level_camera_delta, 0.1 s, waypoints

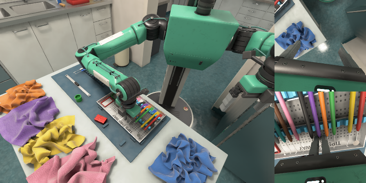R -17 570 350, -1 100 -1, 73 0 -69, 9. L 362 347 269, 1 100 0, 100 -1 3, 110. Base. Camera 598, 4 73 68, 100 -5 0

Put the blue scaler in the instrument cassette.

R501490500500501499501 L500500500 B500499500
